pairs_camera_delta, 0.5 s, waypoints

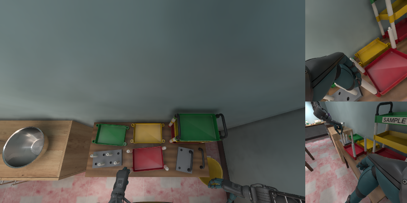R 381 535 719, -36 75 55, -71 -60 36, 96, tips 15 -12 123, 21 106 124, 4 106 125, -13 107 122. L -156 445 764, -1 33 94, 0 94 -33, 2, tips 16 -37 124, 24 -55 126, 7 -54 125, -10 -43 56. Base. Head 0 69. Camera 1078, 0 -36 -93

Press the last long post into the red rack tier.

R: position x=+0 y=+0 z=+0 thumb thumb_x=+0 thumb_y=+0 thumb_z=+0 index index_x=+0 index_y=+0 index_z=+0 middle middle_x=+0 middle_y=+0 middle_z=+0 ring ring_x=+0 ring_y=+0 ring_z=+0 | L: position x=+0 y=+5 z=+12 grip=-2 thumb thumb_x=-1 thumb_y=-7 thumb_z=-2 index index_x=-1 index_y=+4 index_z=-1 middle middle_x=+0 middle_y=+4 middle_z=-2 ring ring_x=+0 ring_y=+0 ring_z=+0 | base forward=+0 left=+0 turn_left=+0.0 | head pan=-0.2 tilt=+0.0
